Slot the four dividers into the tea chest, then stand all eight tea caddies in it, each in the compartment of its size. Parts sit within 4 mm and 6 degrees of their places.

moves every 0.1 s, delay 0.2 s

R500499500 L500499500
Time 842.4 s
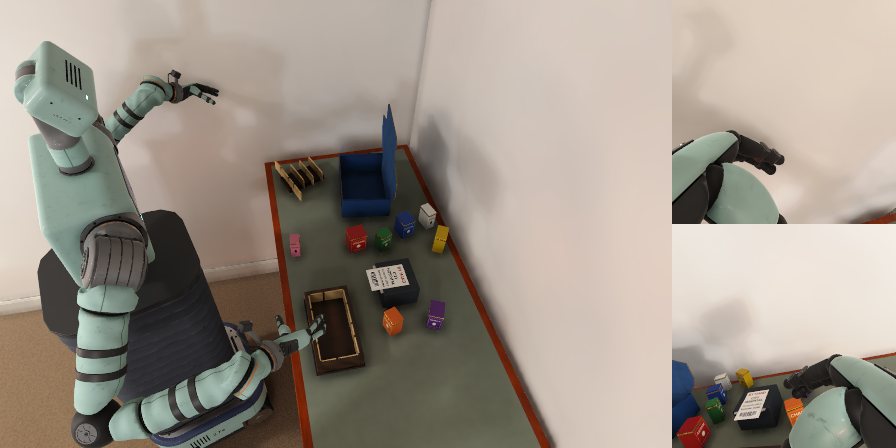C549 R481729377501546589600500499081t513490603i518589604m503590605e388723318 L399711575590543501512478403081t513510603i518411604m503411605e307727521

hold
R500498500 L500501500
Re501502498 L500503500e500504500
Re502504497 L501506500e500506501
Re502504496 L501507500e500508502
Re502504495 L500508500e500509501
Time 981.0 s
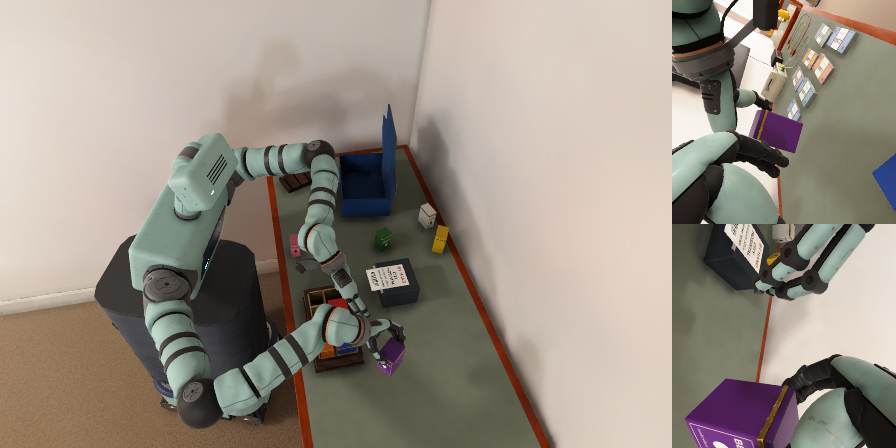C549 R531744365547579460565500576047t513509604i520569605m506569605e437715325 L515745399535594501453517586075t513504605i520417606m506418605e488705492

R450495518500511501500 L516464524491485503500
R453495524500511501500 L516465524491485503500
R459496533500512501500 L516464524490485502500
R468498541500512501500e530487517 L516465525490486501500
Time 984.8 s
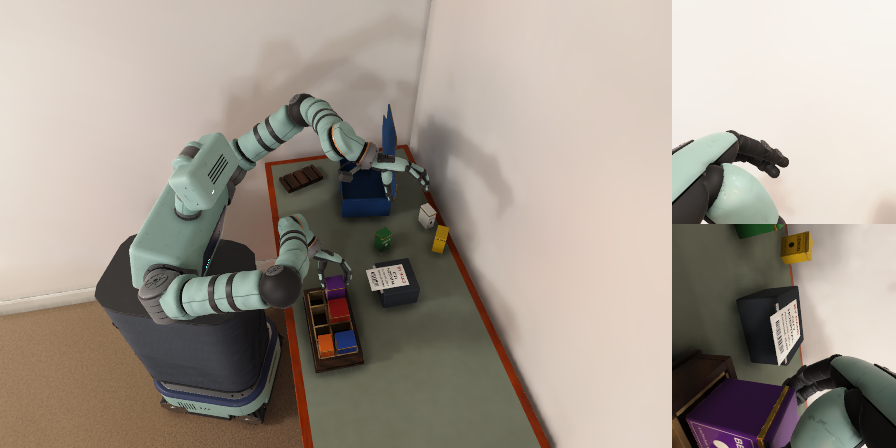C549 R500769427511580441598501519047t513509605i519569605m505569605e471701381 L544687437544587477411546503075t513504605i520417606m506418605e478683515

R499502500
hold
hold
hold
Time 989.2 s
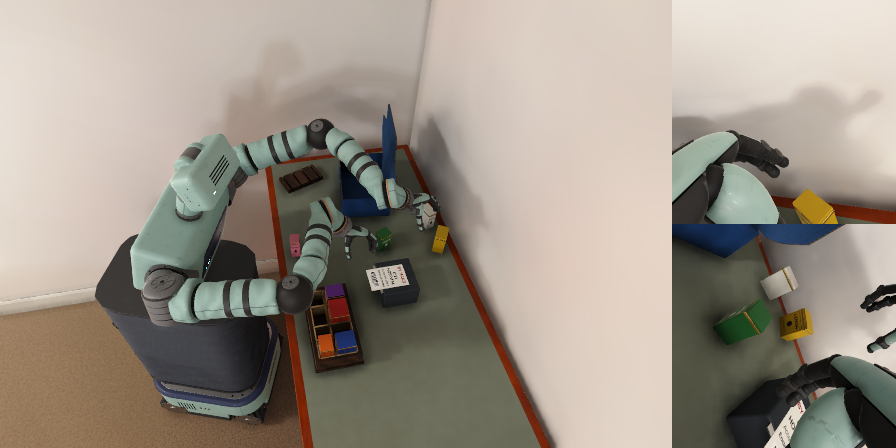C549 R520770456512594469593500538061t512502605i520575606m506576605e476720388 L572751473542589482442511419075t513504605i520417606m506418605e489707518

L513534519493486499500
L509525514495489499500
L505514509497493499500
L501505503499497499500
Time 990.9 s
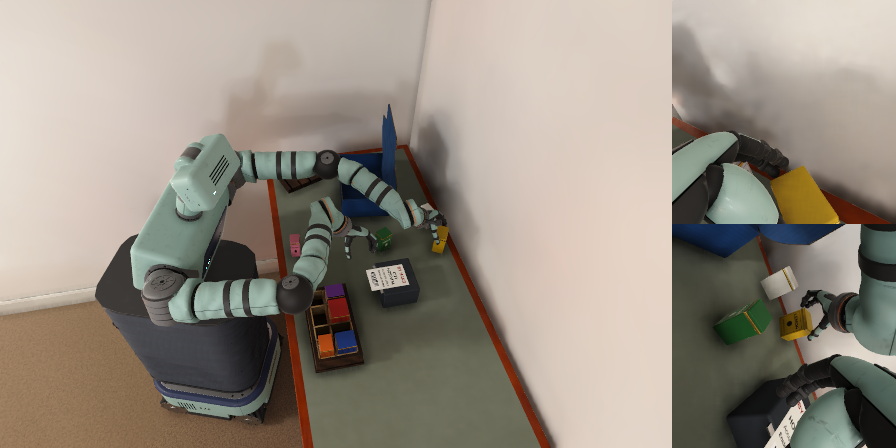C549 R520770456512594469593500538061t512502605i520575606m506576605e476720388 L587781485548586482466499406074t513504605i520418606m506418605e493728508

Lt500492500i500508500m500505500e501506493
Lt500501500i500498500m499500500
Lt500489500i499503500m499505499
Lt501476497i499509499m499511497
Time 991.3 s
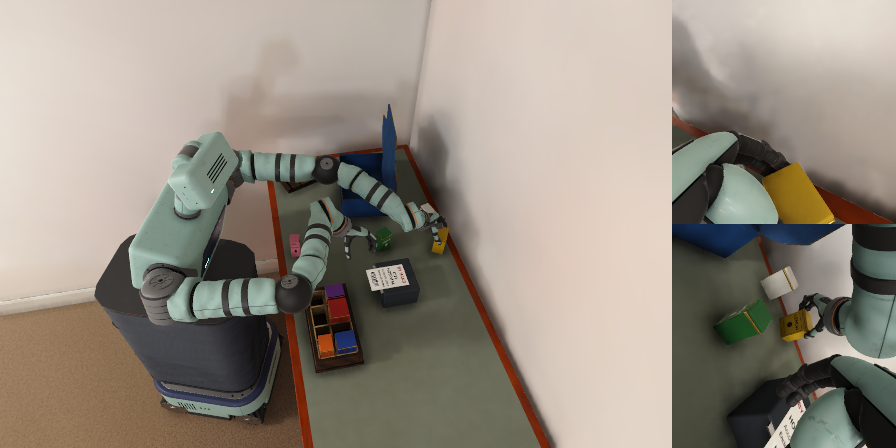C549 R520770456512594469593500538061t512502605i520575606m506576605e475720388 L587783485548586482466500406054t513495605i520428606m506428606e493729505

Lt502467494i499515498m500516496
Lt501469494
Lt501468493i499516498m500518496
L497497500
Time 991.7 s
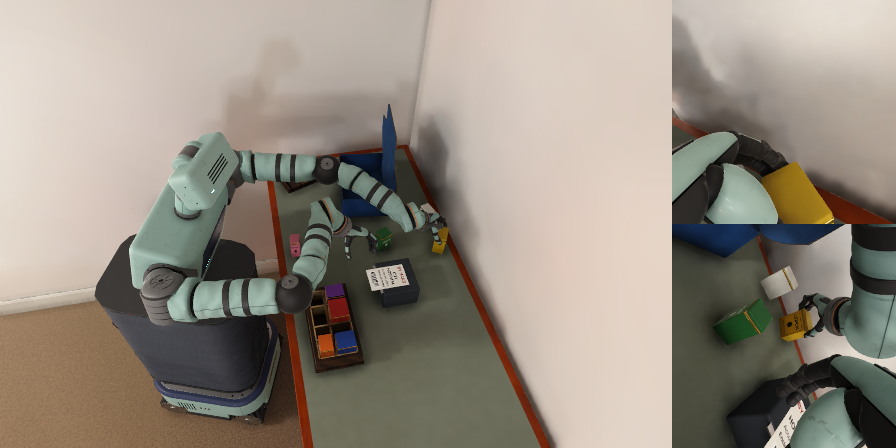C549 R520770456512594469593500538061t512502605i520575606m506576605e475720388 L587783485548586482466500406052t513493605i520428605m505429605e493729505

Lt501469493m499517496
L497497500t501470494i499515499m500516497
Lt502472495i499514499
Lt502475496i499512499m500514498
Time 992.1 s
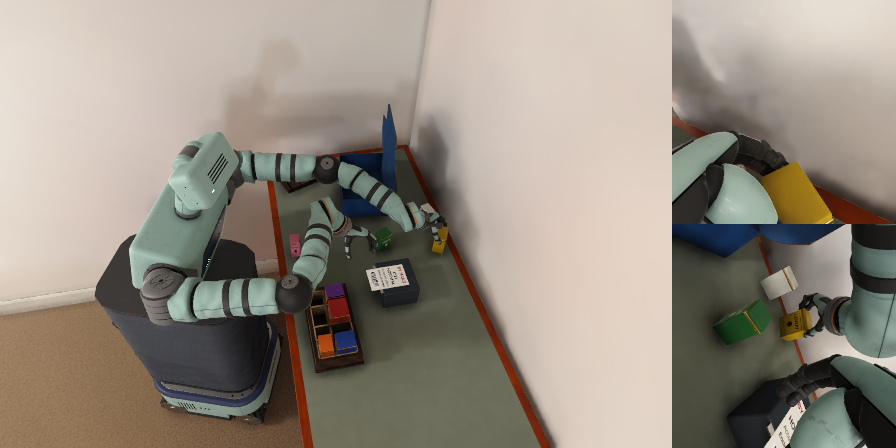C549 R520770456512594469593500538061t512502605i520575606m506576605e475720388 L587783485548586482466500406051t513493605i520429605m505429605e493729506

Lt501478497i499511499m499513498
L498493499t501481498i499509500m499512498
L498485500t501482498m500511498
L497473500501503499500
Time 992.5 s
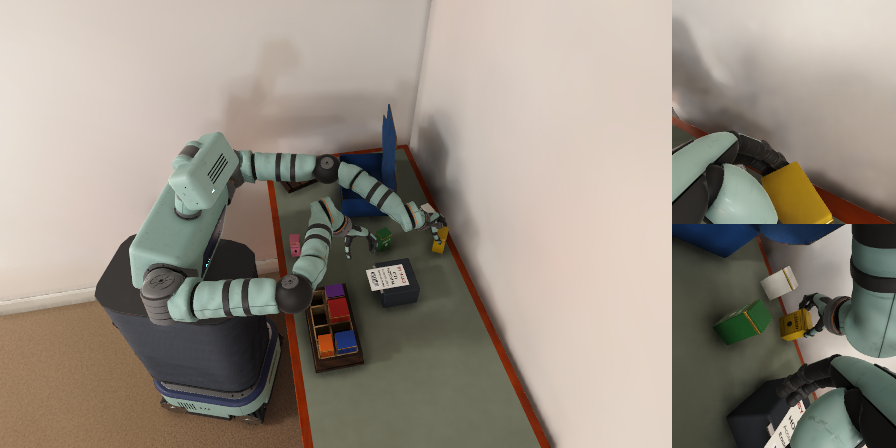C549 R520770456512594469593500538061t512502605i520575606m506576605e475720388 L587782485548586482466500406052t512493605i520429605m506429605e493729506

L495460500501508499500t502475496i499512499m500514497
R502496499501499500500 L491452502501513499500t502472495i499514499m499516497
R509493498503498500500 L484449503501516499500t502471494i499514498
R520490500505497502500 L478449503501518499500t502471495e487470539
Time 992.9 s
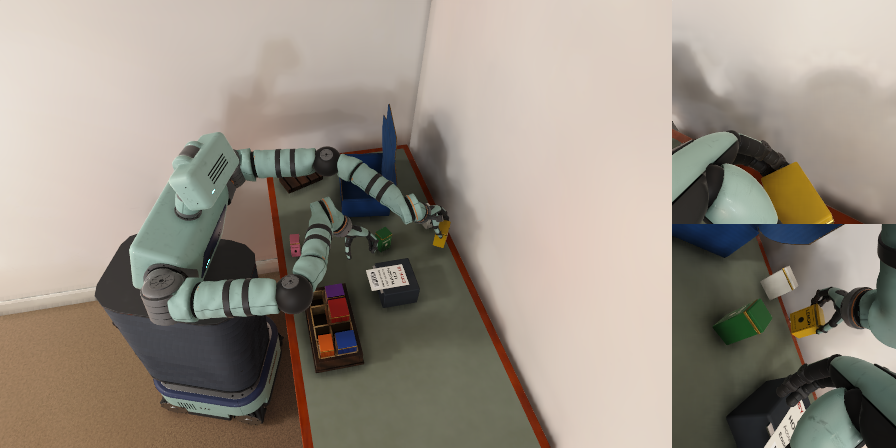C549 R520770456512594469593500538061t512502605i520575606m506576605e475720388 L587772485548585480460501408052t513493605i520429606m506429605e493723511

R533486504508495504500 L475450504501519498500e484471538
R533489517510493504500 L474451504501519498500t502473496i499513499m500514497
R525497535511493504500 L473451504501518499500t502474496i499511499
R516503546511493505500 L472452504501518499500t502475496m500513497
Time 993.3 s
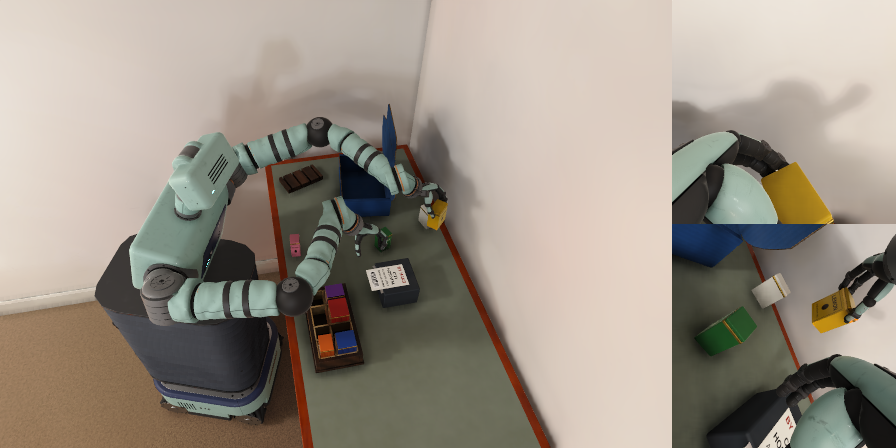C549 R529766457510597477591501542061t512502605i520575606m506576605e476722388 L579750486543585470438504422052t513494605i520429605m505429605e487709529

R509505549511493505500 L472451505500519498500t501476497m500512498
R505505541510494504500 L472451504500519498500t501477497i500510500
R503503528507496502500 L472451503501519498500
R501501515504498500500 L473452502500518498500
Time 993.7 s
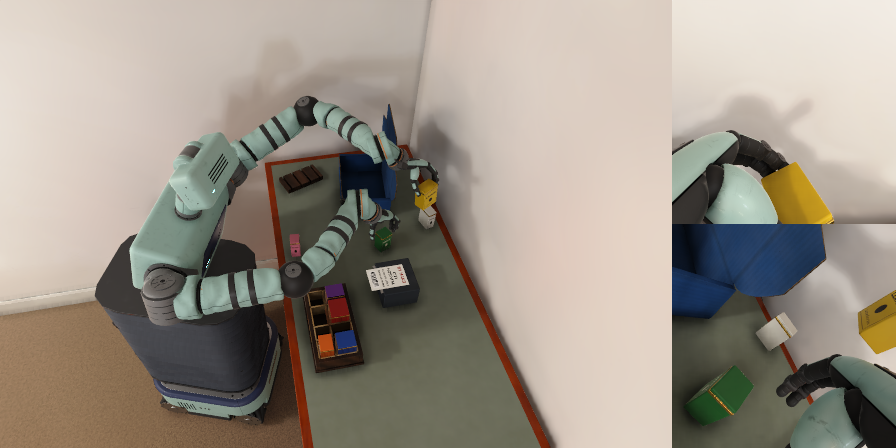C549 R538767476503600493585501552061t512502605i520575606m506576605e474727405 L567730488536584459419507442052t513494605i520429605m505429605e477701543

R499499505502499500500 L474454502500518499500t501476497i499511499m500513497
L478462502500515499500t501474496i499512499m500514497
L484473501500510499500
L491484500499506500500
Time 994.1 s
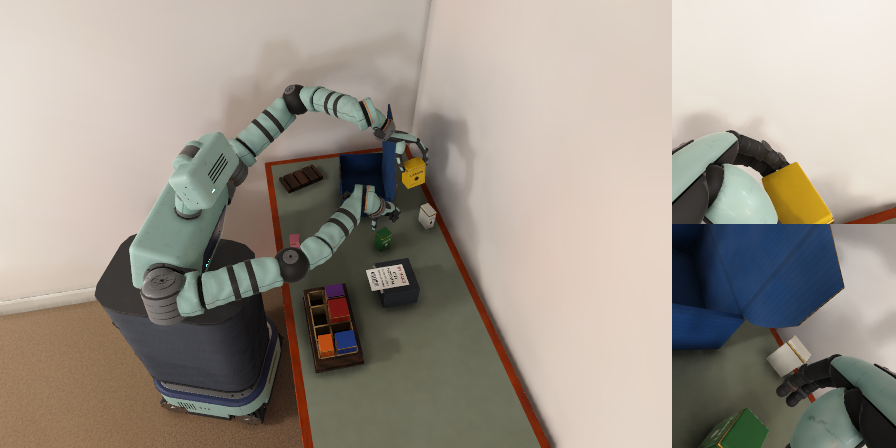C549 R539768484500600500583500555061t512502605i520575606m506576605e472729415 L555709490526584452406510467052t513494605i520429606m506429606e469697551

L496493499
L498497499
hold
hold
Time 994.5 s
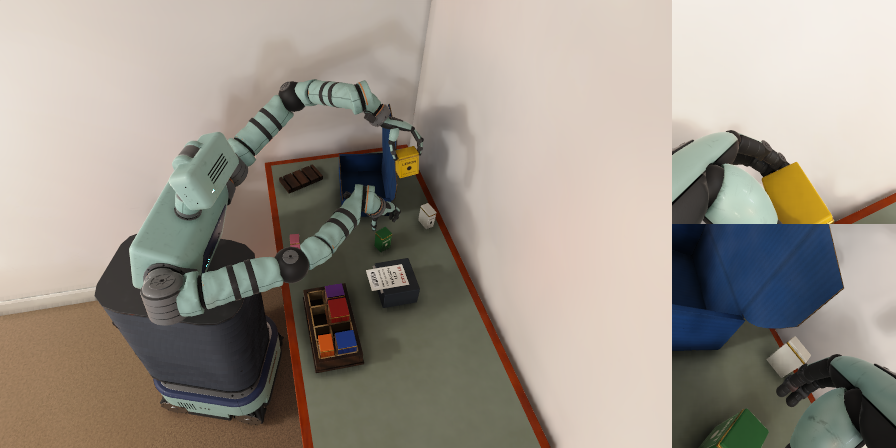C549 R539768484500600500583500555061t512502605i520575606m506576605e472729415 L551702490521583448403510476052t512494605i520429606m506429605e466696553

hold
hold
R497498498 L500499499
R496498497 L500499498
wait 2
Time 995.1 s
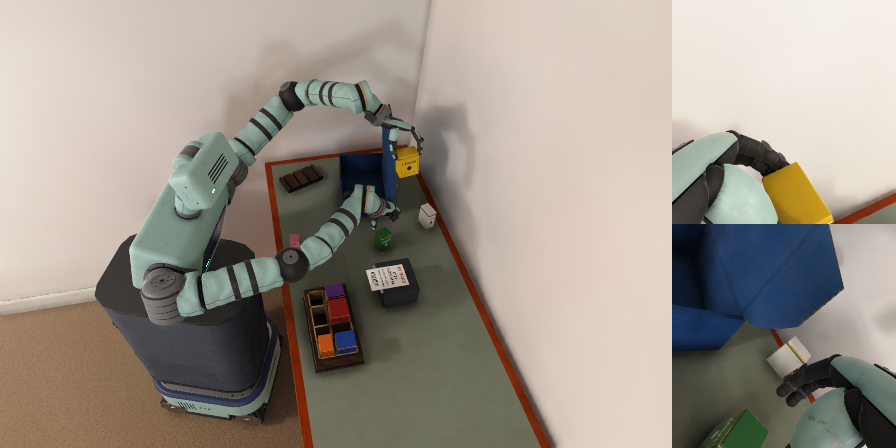C549 R539768484500600500583500555061t512502605i520575606m506576605e472729414 L551702490521583448403510476052t512494605i520429606m506429605e466696553

R498498499
R499499500 Lt503474496
R501503500
R503507500499499500500e495500513
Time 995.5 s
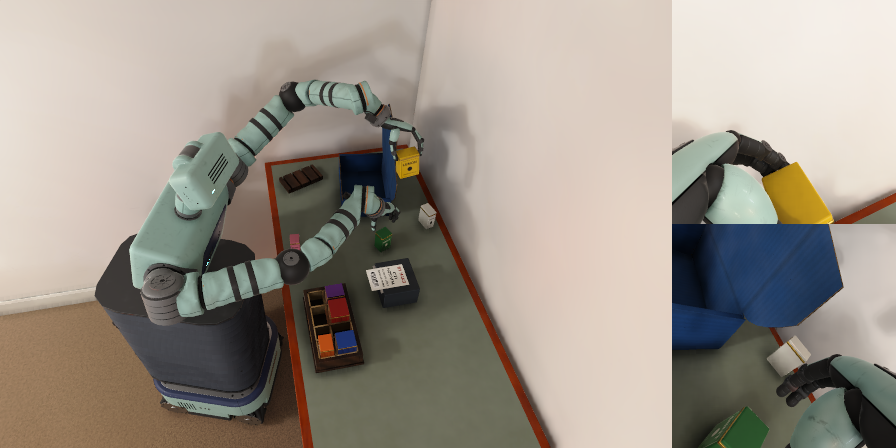C549 R539768484500600500583500555061t512502605i520575606m506576605e472729414 L551702490521583448403510476052t512494605i520429606m506429605e467696553

R501512500e496501511 Le500498499
R499514500e496504507
R498515499e497505505
R497515498t500502500i500499500m500497500e499505503
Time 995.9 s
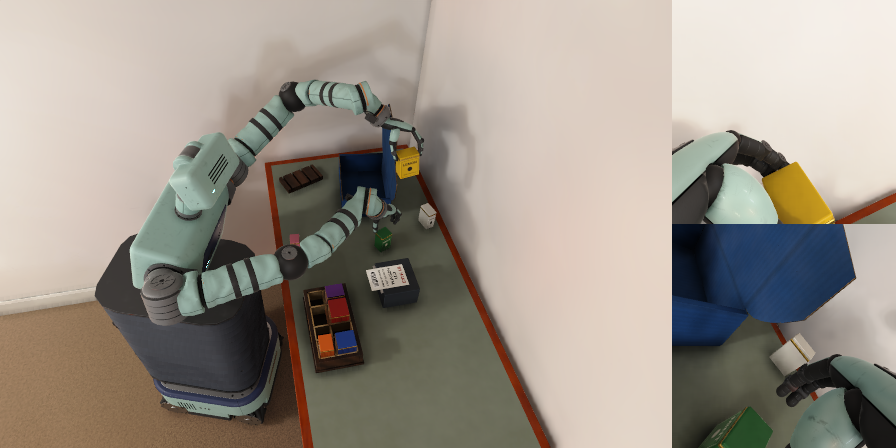C549 R540772485500600499583501556061t512502605i520575606m506576605e471729417 L551702490521583448403510476052t513494605i520429606m506429605e466696553

R497511498t500508500i500493500m500492500e499505502
R498506498t500512500i500490500m500488500e498504503
Rt500511500i500490500m500488500e498502504
R497499499t500509500i500496500m500495500
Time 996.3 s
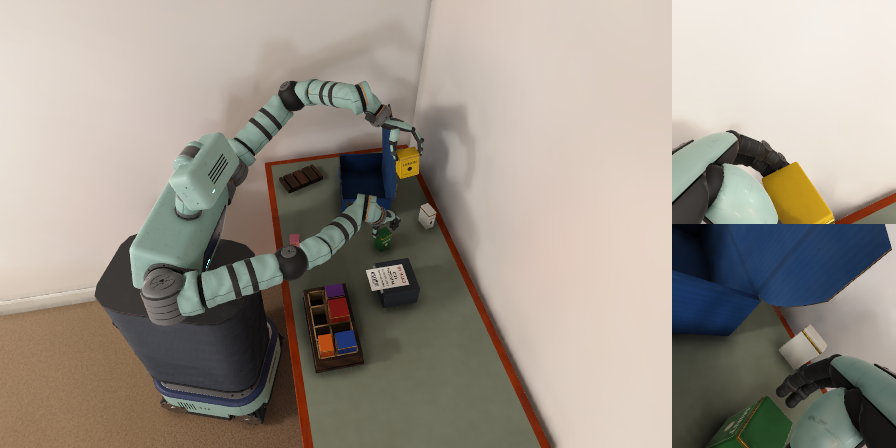C549 R541779485500600499583500556056t512505605i520573606m506573605e471730417 L551702490521583448403510476052t513494605i520429606m506429605e466696553

Rt500498500i500494500m499500500
Rt501509499i500494499m499494498
Rt502521495i499489497m499488496
Rt503532491i498486497m500485495
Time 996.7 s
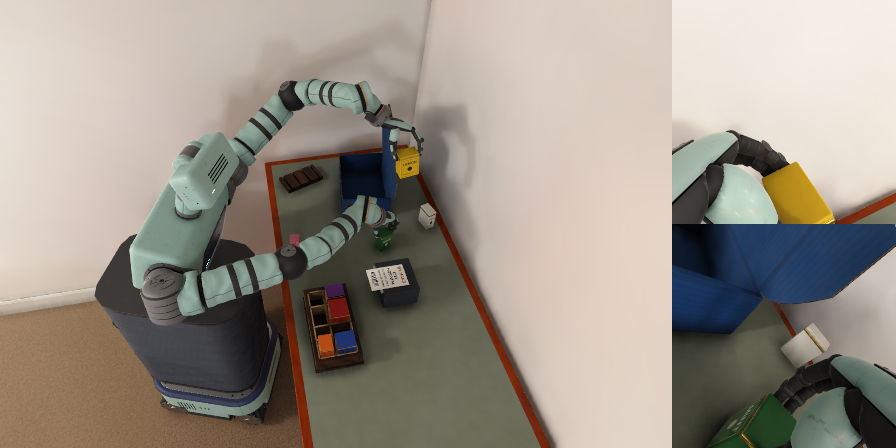C549 R541780485500600499583500556040t512512605i520565606m506565606e471730418 L551702490521583448403510476052t513494605i520429606m506429605e466696553

R497497498i498486497 L497498499
R497489498t502531490i499484496m500484495 L490497501501503499500t501474496
R497479498t502529491 L481496502501506500500
R497467496500498500500t502527492i499486497m499485496 L468494504500510501500
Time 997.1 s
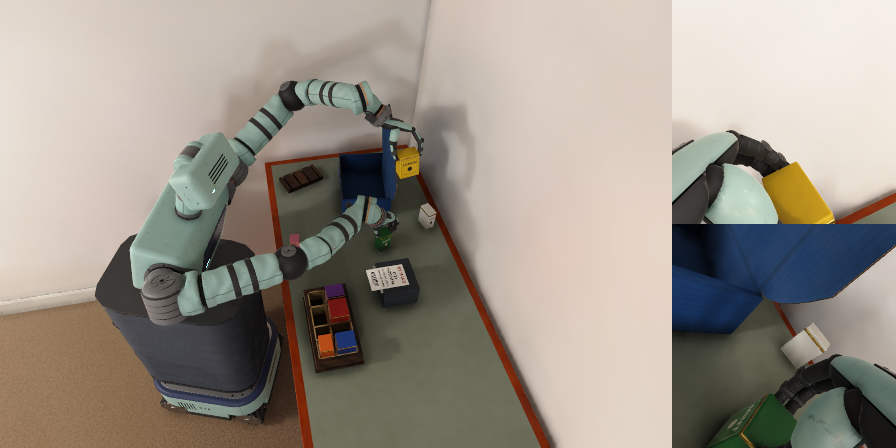C549 R541780485500600499583501556037t513514604i520563605m505563605e471730418 L551702490521583448403510476052t513494605i520429606m506429605e466696553

R496457490501497500500t502525494i498487498m499487497e503477488 L456493506500514501500
R493458476501496500500t502522495i498489498m499488497 L448493505500517501500
R490464461500495500500t501520496i499490498m500489497 L446495503501518502500
R490471452500495500500t501517496i499491498m500491497 L447500495501519502500
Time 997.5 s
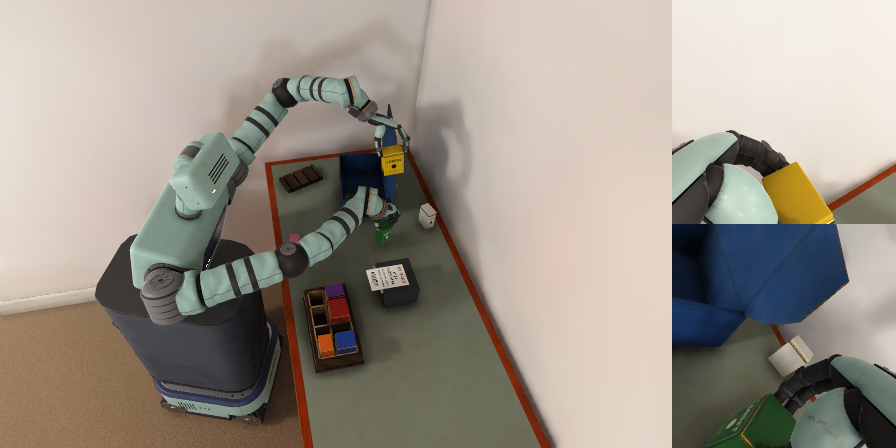C549 R540767483500600500581500558037t513514604i520563605m505563605e472723414 L538701492513583446401510491052t513494605i520429606m506429605e459697560

R490475449500495500500t501516498i499492499 L450504486501519502500
R490477448500495501500t501515498m500492498 L456510476501519502500
R490478449500495501500t501519496i499491498m500491497e494492453 L463515466501519502500
R490480448500495501500t501521495m500490497e491493455 L471519459501518502500
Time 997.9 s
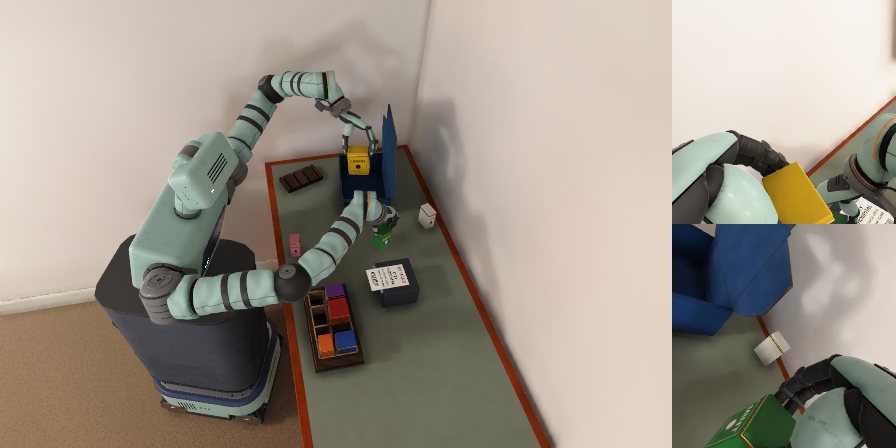C549 R537754464501600500577499564037t513513604i520563605m505563605e475715389 L515702490497584446402508518052t513494605i520429606m506429605e448699568

R490480448500495501500t502522495 L478522455501518502500
R490480448499495501500t502523495i499490498m499489497 L483524453501519501500
R490479449499495501500t502524495i499489498 L487524452501519501500e533499477
R490480450500495501500m499488497 L489524451501518501500
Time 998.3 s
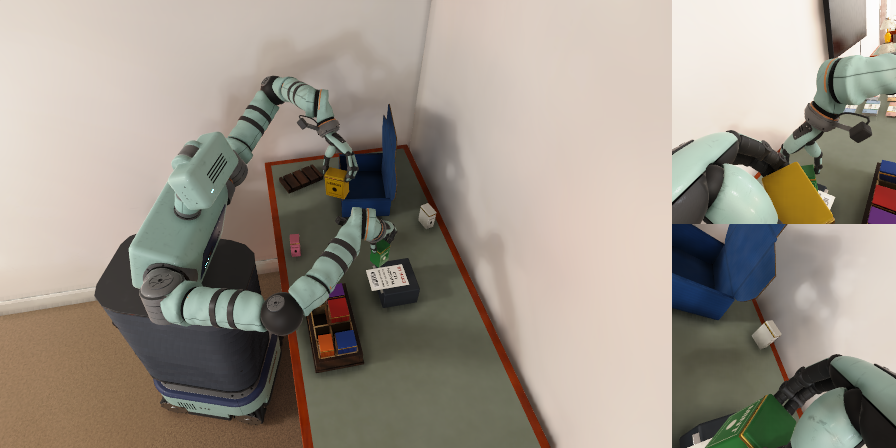C549 R533745442501600500572499570037t513513604i520563605m506563605e471712368 L501710473481585451410506544052t513494605i520429606m506429605e452699566

R490482453500495500500 L491524450500518501500
R492486465500496500500 L492525450500518501500
R495491478t501522495m500489497 L492525451501518500500
R498495489499499501500 L493526452501518500500
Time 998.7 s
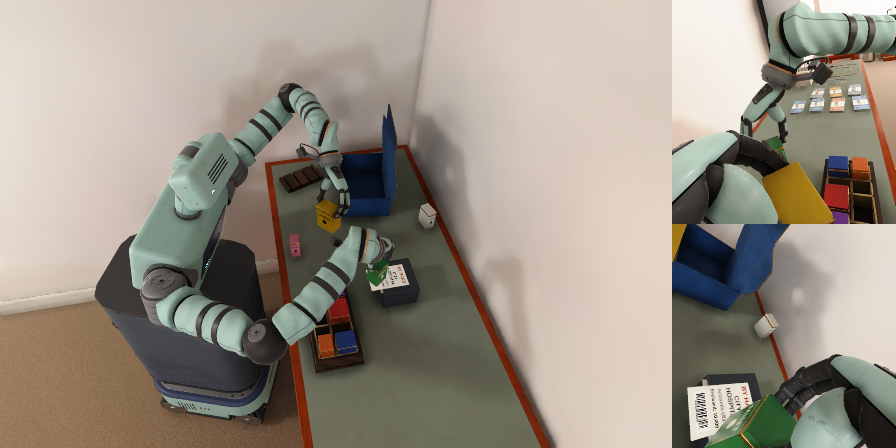C549 R529737420501600500566499575037t513513605i520563605m505563605e463711352 L496722452467585459426504567052t513494605i520429606m506429605e468700554

Rt501521496i499490498 L493527452501517500500
L492527452501517500500e528519450
Rt501520496m500490497 L492528453501518500500e524523448
L492531455500518500500e520528447
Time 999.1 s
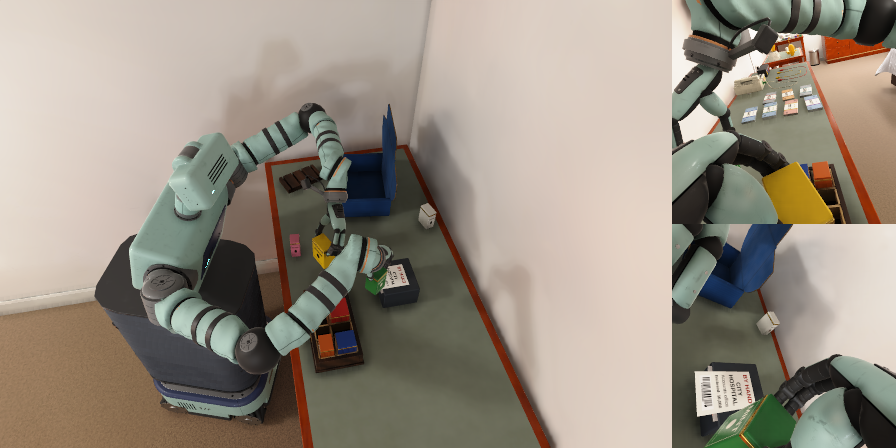C549 R528735414500600499565500576037t513513605i520563605m505563606e461710349 L493734431457586472447501585052t513494605i520429606m506429605e483706535

L493535459500517500500
L496535474500513499500
L497533489500509499500
L498522498500505500500
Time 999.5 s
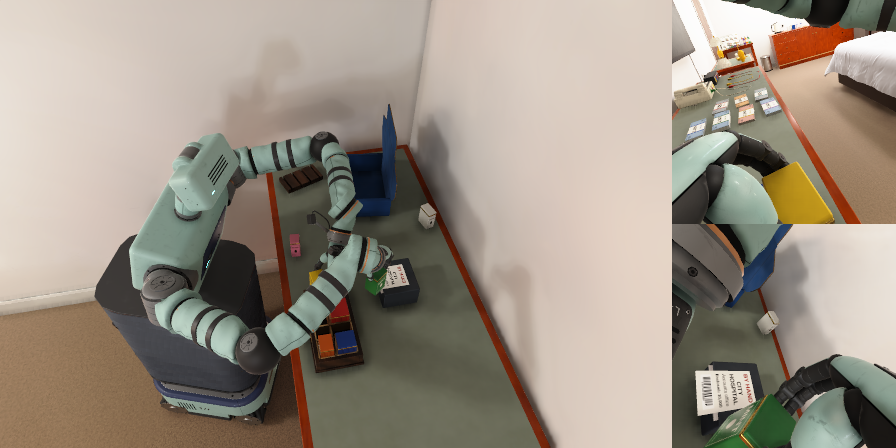C549 R528735414500600499565500576037t513513605i520563605m505563606e461710349 L490748412450586486473500596052t513494605i520429606m506429605e492717513

L499510501
L499503501
hold
L499499500500500499500
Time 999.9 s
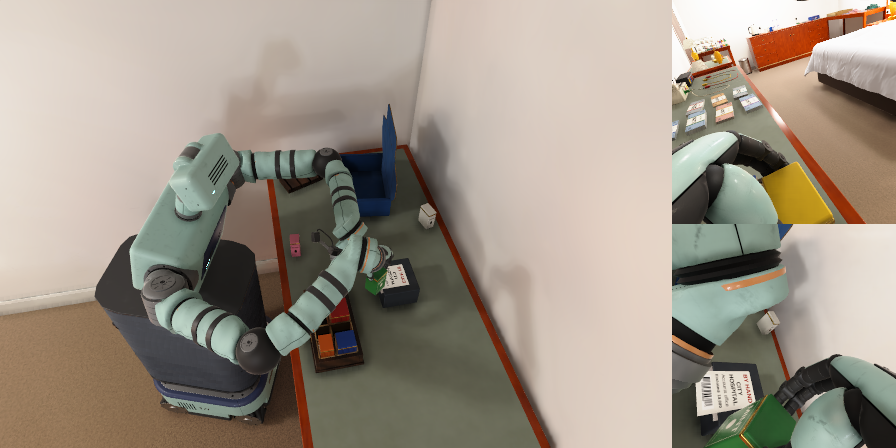C549 R528735414500600499565500576037t513513605i520563605m505563606e461710349 L490759409449586491481499598052t513494605i520429606m506429605e493725508

hold
hold
hold
hold
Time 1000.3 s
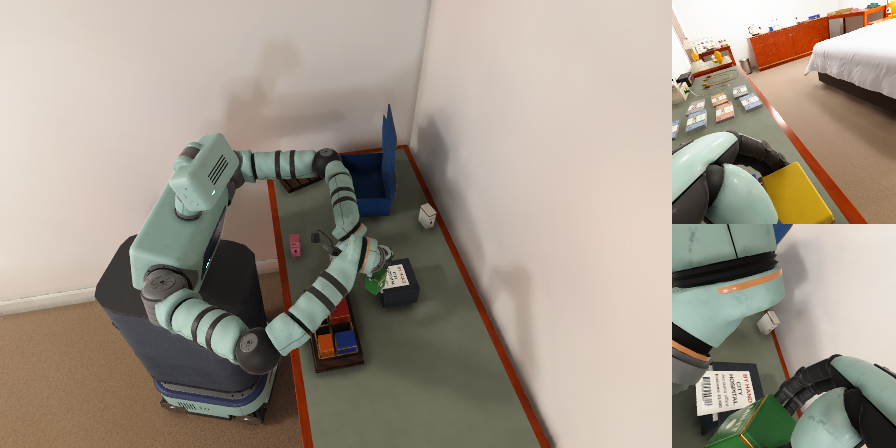C549 R528735414500600499565500576037t513513605i520563605m505563606e461710349 L490760409450586491481500598052t513494605i520429606m506429605e493725508

R499498502 L499498501
R499498503 L499498502
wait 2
L499498501
hold
L499499501
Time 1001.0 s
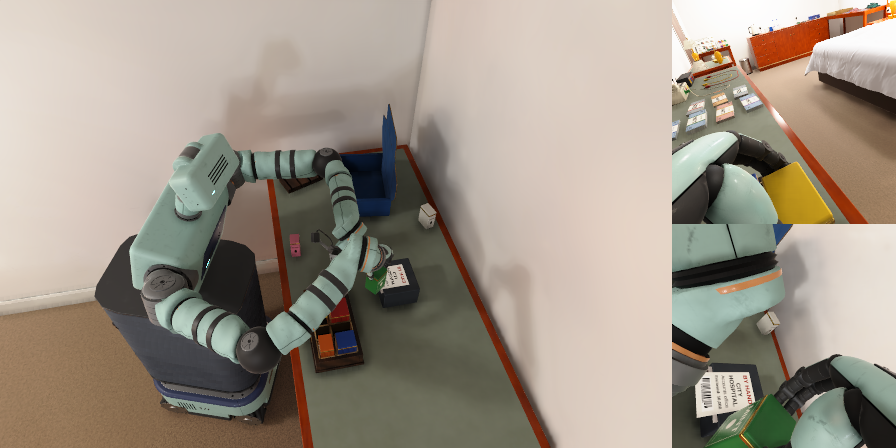C549 R528735415500600499565500576037t513513605i520563605m505563606e462710349 L490759410450586491481500598052t513494605i520429606m506429605e493725508

L498500503499500499500
L498504504499501498500
L499511503
L499516501500500499500
L499515500t500474496
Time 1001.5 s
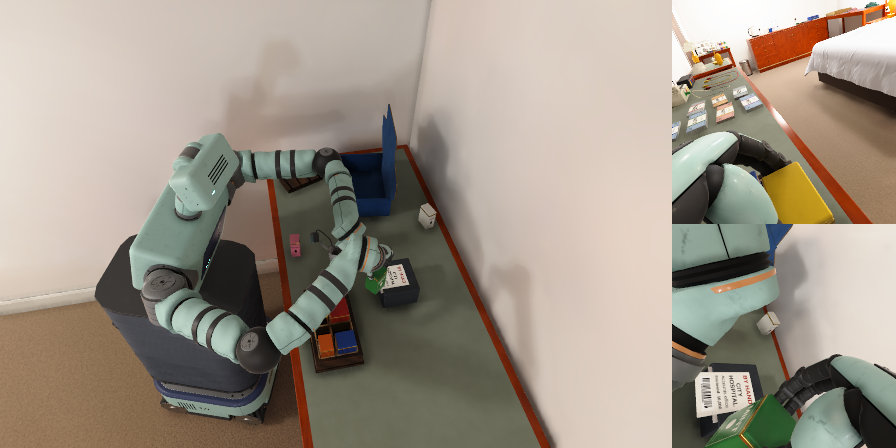C549 R528735415500600499565500576037t513513605i520563605m505563606e462710349 L490761411452587490482501598052t513494605i520429606m506429605e493726510

L498513501
L498509501
L499506501
L499505501
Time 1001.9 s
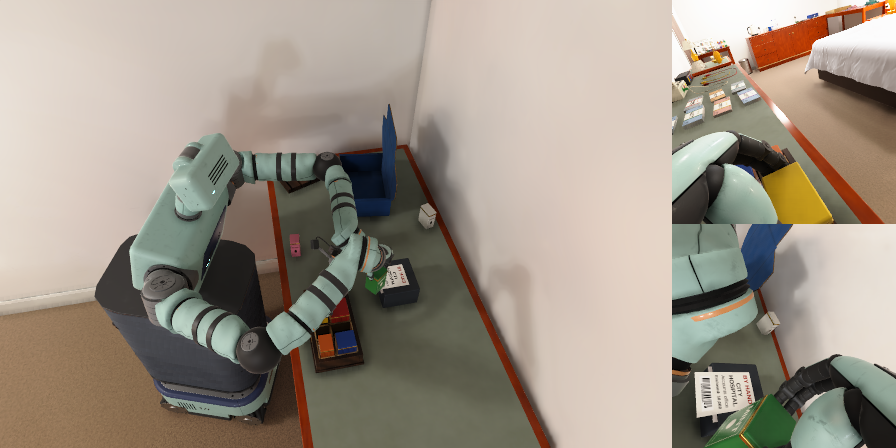C549 R528735415500600499565500576037t513513605i520563605m505563606e462710349 L490768411452587490482501598052t512494605i520429606m506429605e493730510

L499504500
hold
L499499501
hold
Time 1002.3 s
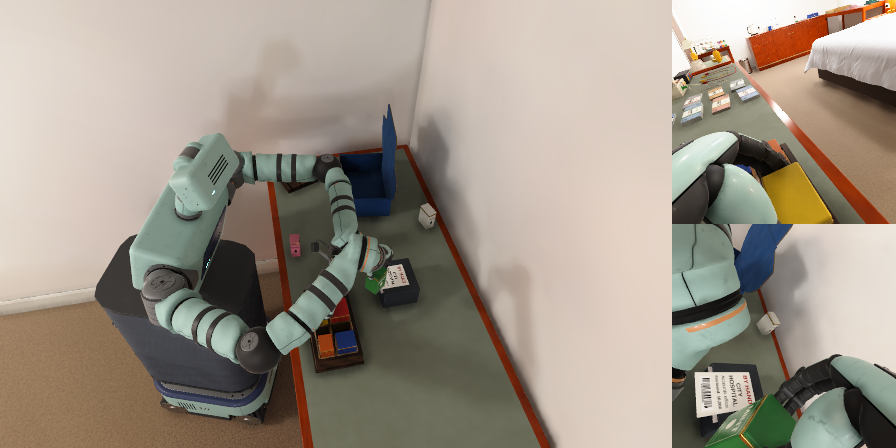C549 R528735415500600499565500576037t513513605i520563605m505563606e462710349 L490771411452587490482501598052t512494605i520429606m506429605e493732510

hold
L498503500t503475496
L498509500
L498511499500499501500
L498511499e499505497
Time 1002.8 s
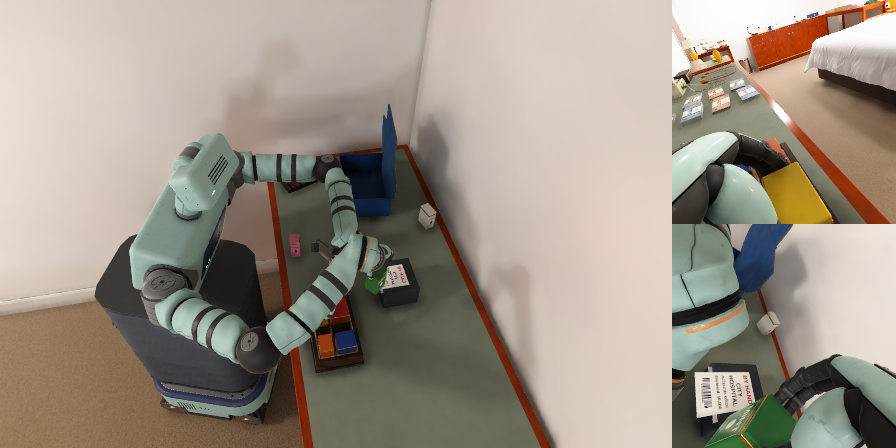C549 R528735415500600499565500576037t513513605i520563605m505563606e462710349 L490772411452587491482501598052t512494605i520429606m506429605e493733510

L499510500e499504498
L499508500e500506498
R499499501 L498506500501499500500e500507498
L499503500t501481498i499508499m500510498e500505498
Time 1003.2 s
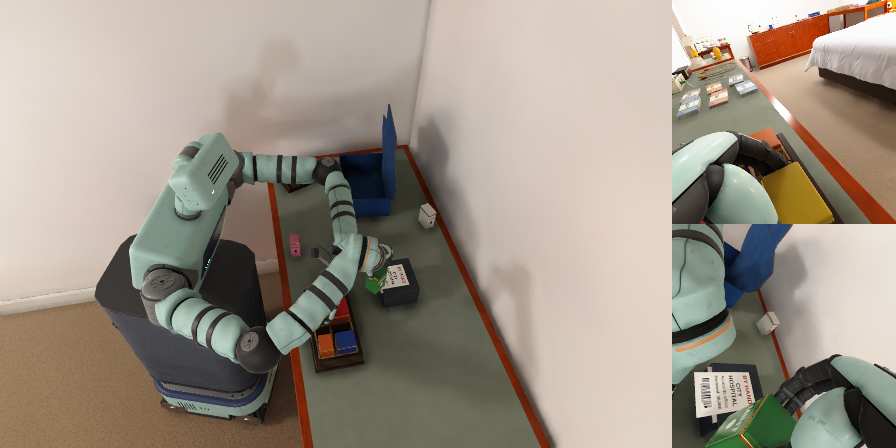C549 R528735415500600499565500576037t513513605i520563605m505563606e462710349 L490777410451587490481501598052t513494605i520429606m506429605e493735509

L498501501t500494500i500503500m500503500
L498500501t500501500i500499500m500499500
Lt500501500i500499500m500499500
Lt501502500i500498500m500499500
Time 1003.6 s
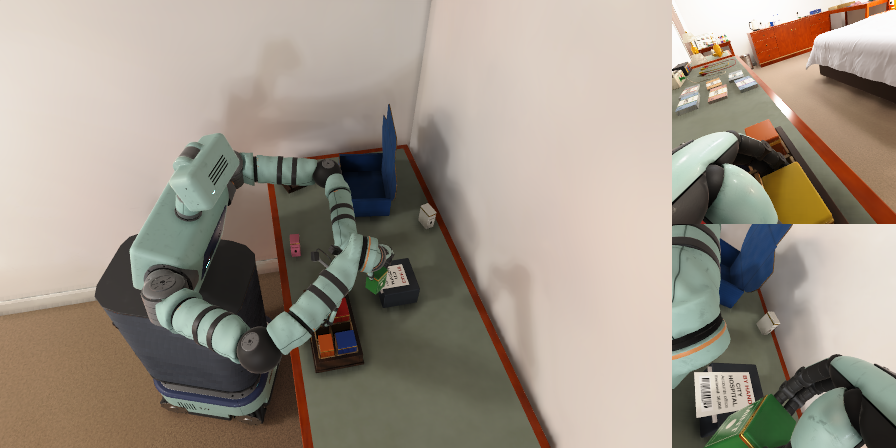C549 R528735415500600499565500576037t513513605i520563605m505563606e462710349 L490780410451587491480500598053t513494604i520429605m506429605e493736509

Lt501502500i500498500m500498500
Lt500506500i500495500m500494500
Lt500505500i500495500
Lt500503500
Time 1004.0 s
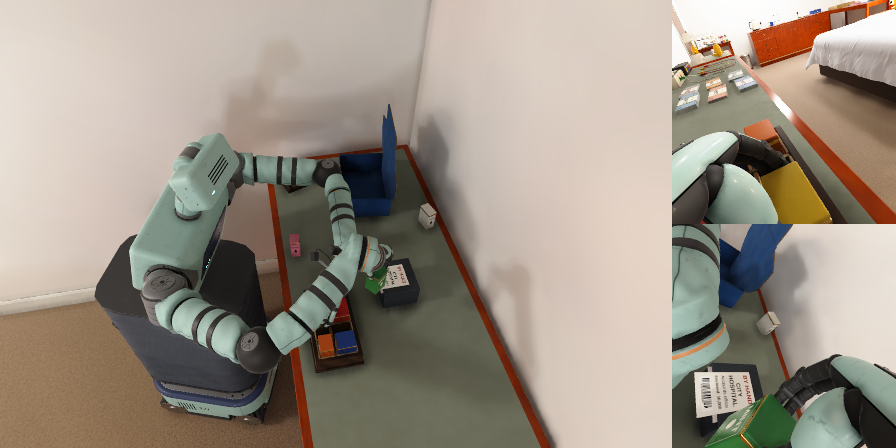C549 R528735415500600499565500576037t513513605i520563605m505563606e462710349 L490780410451587491480500598058t513497604i520426606m506427606e493736509

Ri500491499m499489497
Lt500499500m499500500
hold
hold
